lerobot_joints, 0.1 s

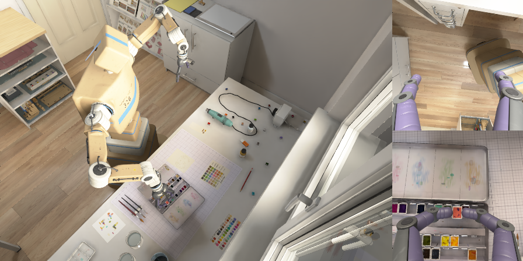R joints 108 74 -121 104 -61 -22 -117, 413 -538 28, 34 -25 -91, -59 -81 0, 13, tips 0 -16 130, 0 14 131. L joints 131 40 -112 112 -83 28 -132, 370 291 192, 0 0 -100, -34 -94 0, 126, tips 0 75 146, 0 -74 147. Torso joints 397. Base. Camera 586 -945 1406, -5 55 -84, 99 12 2
{"right_j1.pos": 107.5, "right_j2.pos": 73.6, "right_j3.pos": -120.6, "right_j4.pos": 103.5, "right_j5.pos": -61.3, "right_j6.pos": -22.5, "right_j7.pos": -117.4, "right_grip.pos": 10, "right_thumb_x.pos": 0.0, "right_thumb_y.pos": -15.8, "right_thumb_z.pos": 129.7, "right_index_x.pos": 0.0, "right_index_y.pos": 13.8, "right_index_z.pos": 130.6, "left_j1.pos": 131.3, "left_j2.pos": 40.0, "left_j3.pos": -112.1, "left_j4.pos": 111.6, "left_j5.pos": -82.9, "left_j6.pos": 27.6, "left_j7.pos": -132.3, "left_grip.pos": 100, "left_thumb_x.pos": 0.0, "left_thumb_y.pos": 74.6, "left_thumb_z.pos": 146.0, "left_index_x.pos": 0.0, "left_index_y.pos": -74.1, "left_index_z.pos": 146.5, "t1.pos": 396.9, "forward.pos": 0.0, "left.pos": 0.0, "turn_left.pos": 0.0}

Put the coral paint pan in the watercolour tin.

{"right_j1.pos": 106.6, "right_j2.pos": 73.0, "right_j3.pos": -120.8, "right_j4.pos": 102.8, "right_j5.pos": -60.4, "right_j6.pos": -22.6, "right_j7.pos": -116.9, "right_grip.pos": 9, "right_thumb_x.pos": 0.0, "right_thumb_y.pos": -14.9, "right_thumb_z.pos": 129.4, "right_index_x.pos": 0.0, "right_index_y.pos": 12.2, "right_index_z.pos": 130.1, "left_j1.pos": 131.3, "left_j2.pos": 40.0, "left_j3.pos": -112.1, "left_j4.pos": 111.6, "left_j5.pos": -82.9, "left_j6.pos": 27.6, "left_j7.pos": -132.3, "left_grip.pos": 100, "left_thumb_x.pos": 0.0, "left_thumb_y.pos": 74.6, "left_thumb_z.pos": 146.0, "left_index_x.pos": 0.0, "left_index_y.pos": -74.1, "left_index_z.pos": 146.5, "t1.pos": 396.9, "forward.pos": 0.0, "left.pos": 0.0, "turn_left.pos": 0.0}
